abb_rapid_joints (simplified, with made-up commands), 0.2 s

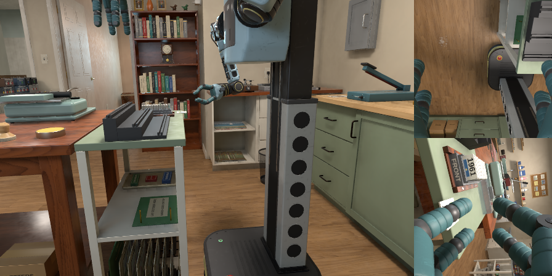R joints -2 101 -103 111 72 93 -1, 201 -430 883, 96 25 -14, 19 -18 97, 20, tips 19 -18 131, 19 18 131, -19 18 131, -19 -18 131. L joints 121 60 -100 105 -71 103 -45, 438 268 1114, 0 0 -100, 0 -100 0, 112, tips 19 66 131, 19 -66 131, -19 -66 131, -19 66 131. Torso joints 694. Base. Camera 293 964 1005, -9 -97 -24, -99 10 -2
T_ROB_R: MoveAbsJ [-2.1,101.2,-102.8,111.0,72.1,93.2,-0.7], v10, fine, tool0;
T_ROB_R: g_MoveTo 19.8;
T_ROB_R: Set_thumb [18.6,-18.3,131.1];
T_ROB_R: Set_index [18.6,17.7,131.1];
T_ROB_R: Set_middle [-18.6,17.9,130.9];
T_ROB_R: Set_ring [-18.6,-17.7,130.9];
T_ROB_L: MoveAbsJ [120.7,60.2,-99.7,104.7,-70.9,102.6,-44.7], v10, fine, tool0;
T_ROB_L: g_MoveTo 111.7;
T_ROB_L: Set_thumb [18.6,66.1,131.0];
T_ROB_L: Set_index [18.6,-66.1,131.1];
T_ROB_L: Set_middle [-18.6,-66.1,131.1];
T_ROB_L: Set_ring [-18.6,66.1,131.0];
Set_torso [693.9];
Set_base [0.0,0.0,0.0];

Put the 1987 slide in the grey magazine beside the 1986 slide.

T_ROB_R: MoveAbsJ [-1.2,90.5,-105.8,110.0,83.1,104.2,-19.0], v300, fine, tool0;
T_ROB_R: g_MoveTo 20.2;
T_ROB_R: Set_thumb [18.6,-18.5,131.1];
T_ROB_R: Set_index [18.6,18.0,131.2];
T_ROB_R: Set_middle [-18.6,18.4,131.2];
T_ROB_R: Set_ring [-18.6,-18.4,131.1];
Set_base [-0.1,-0.1,0.0];
